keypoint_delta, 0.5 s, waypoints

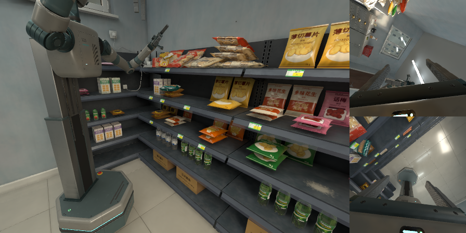R -213 -310 1044, 0 100 0, -7 0 -100, 128. L -97 -288 1385, 50 -30 -81, 41 -75 53, 128. Camera 1249, 0 30 95, 100 -1 0

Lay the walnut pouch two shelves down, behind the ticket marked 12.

R500500500500500500500500500 L543536500552528656583386541
